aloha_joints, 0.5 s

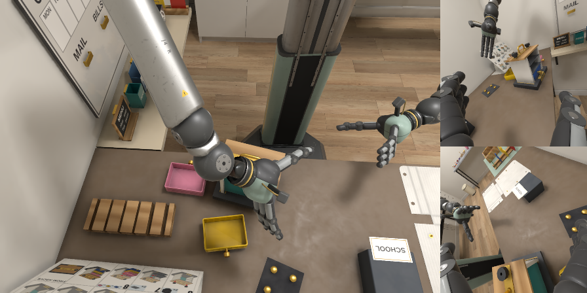R joints 99 49 -143 96 -3 33 -171, 530 -163 1048, 3 76 -65, 77 -44 -47, 126, tips 0 -102 126, 23 99 131, 0 99 131, -23 100 130. L joints 21 57 -90 103 19 28 97, 349 58 972, 36 -93 -12, -85 -27 -44, 126, tips 0 88 138, 23 -86 139, 0 -86 139, -23 -86 140. Torso joints 928. Base. Camera 764 -311 1661, -51 -3 -86, 0 100 -3
[0.358, 0.992, -1.570, 1.802, 0.334, 0.487, 1.684, 1.00, 0.000, 0.088, 0.138, 0.023, -0.086, 0.139, 0.000, -0.086, 0.139, -0.023, -0.086, 0.140, 1.735, 0.850, -2.488, 1.667, -0.049, 0.570, -2.985, 1.00, 0.000, -0.102, 0.126, 0.023, 0.099, 0.131, 0.000, 0.099, 0.131, -0.023, 0.100, 0.130, 0.928, 0.000, 0.000, 0.000]

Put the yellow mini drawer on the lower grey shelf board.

[0.354, 0.981, -1.571, 1.781, 0.338, 0.497, 1.684, 1.00, 0.000, 0.087, 0.138, 0.023, -0.086, 0.139, 0.000, -0.086, 0.139, -0.023, -0.086, 0.139, 1.645, 0.758, -2.407, 1.460, -0.336, 0.518, -2.880, 1.00, 0.000, -0.099, 0.129, 0.023, 0.098, 0.131, 0.000, 0.098, 0.131, -0.023, 0.098, 0.132, 0.935, 0.000, 0.000, 0.000]
